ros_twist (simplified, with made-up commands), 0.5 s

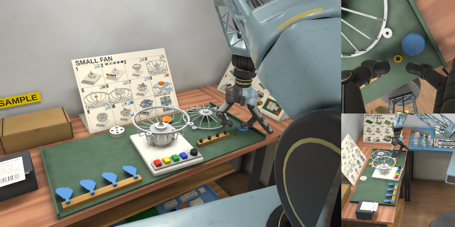R 718 -304 43, 1 0 -100, -45 -89 0, 28, tips 0 -27 158, 30 117 164, 0 24 160, -30 122 160. Camera -49 235 566, 84 -29 -46, -32 -95 1

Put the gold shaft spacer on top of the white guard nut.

twist: {linear: {x: -0.004, y: -0.004, z: -0.049}, angular: {x: 0.00, y: 0.00, z: 0.00}}
gripper: {position: 0.028}
thumb: {thumb_x: 0.000, thumb_y: 0.000, thumb_z: 0.000}
index: {index_x: 0.000, index_y: -0.002, index_z: 0.002}
middle: {middle_x: 0.000, middle_y: 0.000, middle_z: 0.000}
ring: {ring_x: 0.000, ring_y: 0.000, ring_z: 0.000}
